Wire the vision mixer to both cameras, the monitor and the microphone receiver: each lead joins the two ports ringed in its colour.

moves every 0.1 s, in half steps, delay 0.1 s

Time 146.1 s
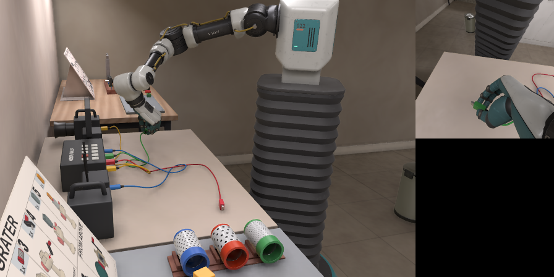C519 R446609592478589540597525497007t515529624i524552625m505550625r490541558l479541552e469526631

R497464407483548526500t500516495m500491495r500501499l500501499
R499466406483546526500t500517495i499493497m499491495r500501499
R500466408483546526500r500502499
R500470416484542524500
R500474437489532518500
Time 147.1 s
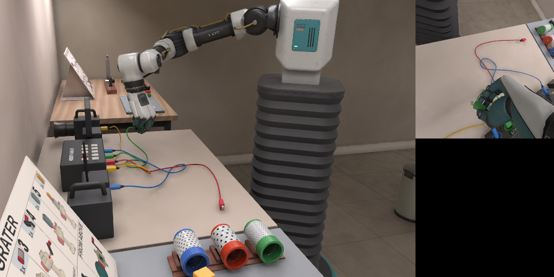C519 R445598560472589536568545442007t515529624i523552625m506550625r490543556l478542551e469531627

B500500496
B502498483
B504496466
B506494450
R500498500 B507493439
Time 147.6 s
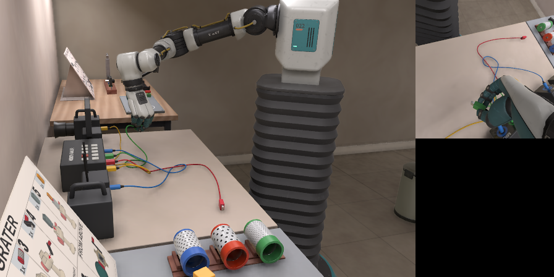C519 R442597566474589537565545439007t515529624i523552625m507551625r490543556l478542551e469531632

B507491433
B507492434
B506493439
B505494450
B504496467
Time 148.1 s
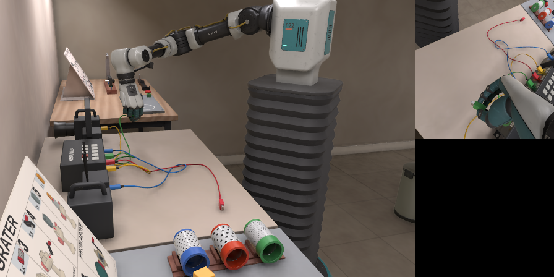C519 R432598599483589542550545426007t515529624i523552625m507551625r490543556l478542551e474531657

B502498485
hold
hold
Rt500512497i499497499m499492495
hold
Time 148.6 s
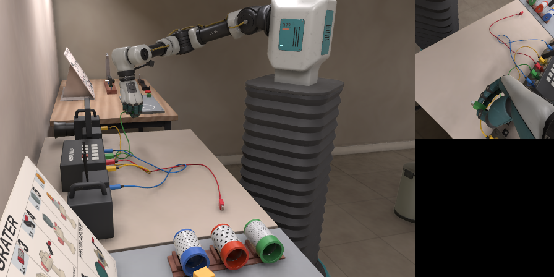C519 R431597608486589543545545423007t515529624i523552625m507551625r490543556l478542551e476531663

hold
R499498498499508498500
R499498496498520494500
R496498493497536489500
R493498492495548485500
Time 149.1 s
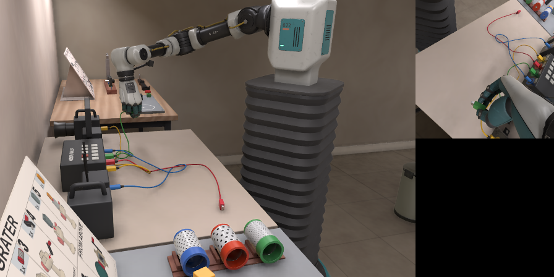C519 R430598608490589543541544420007t515529624i523553625m507550625r490543556l478542551e476532663

R491498490493556483500
R491500490494560481500
R489500493494558481500
R491502492494558481500
R491500492496558480500
